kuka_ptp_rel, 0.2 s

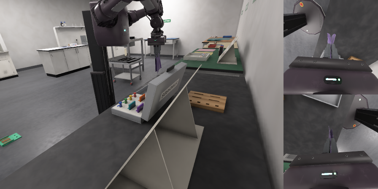R joints 109 35 -104 126 -70 11 92, 368 -55 220, 0 13 -99, -100 0 0, 3. L joints 113 32 -108 125 -67 13 93, 370 59 221, -1 -14 -99, 100 0 -1, 3. Torso joints 793. Base. Camera 481 -1061 388, -21 88 -42, 98 20 -5

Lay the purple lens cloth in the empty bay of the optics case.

R: PTP_REL {A1 -0.06, A2 -0.52, A3 0.01, A4 -0.43, A5 -0.03, A6 0.08, A7 0.08}
R: GRIP(4.3)
L: PTP_REL {A1 -0.03, A2 0.43, A3 -0.18, A4 -0.01, A5 0.08, A6 0.00, A7 -0.45}
L: GRIP(5.4)
SET_base({forward -20.0, left -25.4, turn_left -5.34})
